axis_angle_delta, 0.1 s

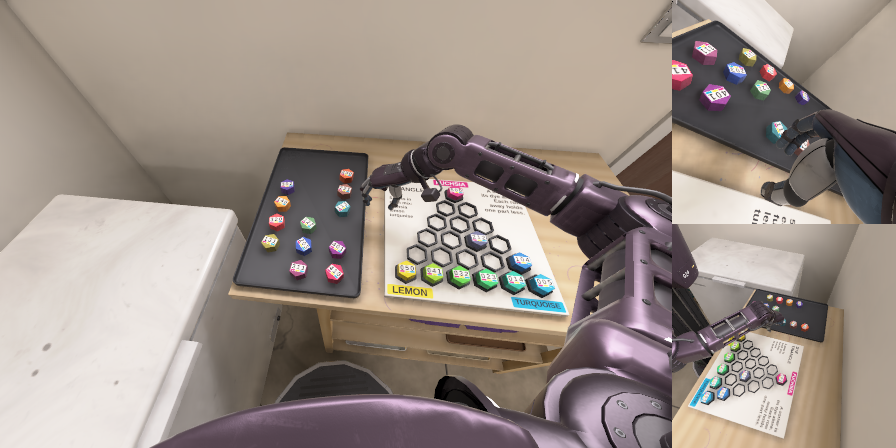R 494 -140 929, 0 0 -100, 44 90 0, 40, tips 12 13 104, 20 66 105, 5 66 105, -9 34 55, -18 33 50. Base. Camera 123 -9 1386, 57 -4 -82, -8 -100 0

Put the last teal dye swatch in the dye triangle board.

position: 2.7 5.2 -0.5; rotation: 0.13 -0.08 -0.99 2.6; gripper: 4.1; thumb: 0.0 0.0 0.0; index: 0.0 0.0 0.0; middle: 0.0 -0.1 0.0; ring: 0.0 0.0 0.0; little: 0.0 0.0 0.0
base: 0.0 0.0 0.0
